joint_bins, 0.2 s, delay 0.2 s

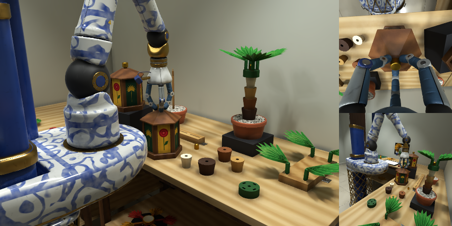R joints -6 14 14 128 -4 37 -35, 393 112 937, 3 2 -100, 54 84 3, 22, tips 0 -19 146, 16 9 146, -18 10 147. Torso joints 540. Base. Camera -324 -737 1247, 64 71 -29, 74 -67 -2

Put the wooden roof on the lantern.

128 126 128 127 129 131 127 58 128 124 129 132 130 129 125 130 129 128 128 128 128
